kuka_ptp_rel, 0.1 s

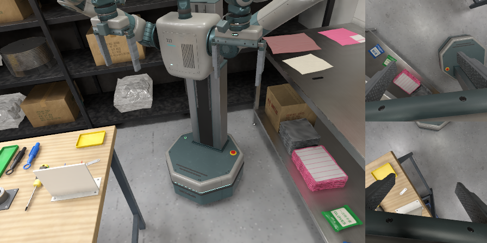R joints 130 13 -96 85 -51 97 -107, 521 7 365, 0 0 -100, 0 100 0, 128. L joints -5 126 28 115 -49 91 -143, 410 399 322, 0 0 -100, 0 -100 0, 128. Torso joints 636. Base. Camera 1094 651 736, -63 -46 -63, -50 86 -12

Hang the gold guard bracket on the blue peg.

R: PTP_REL {A1 0.01, A2 -0.05, A3 0.00, A4 -0.03, A5 0.01, A6 0.00, A7 0.02}
L: PTP_REL {A1 0.03, A2 -0.05, A3 -0.02, A4 -0.01, A5 -0.03, A6 0.03, A7 -0.02}
SET_base({forward -13.1, left -20.6, turn_left 3.07})
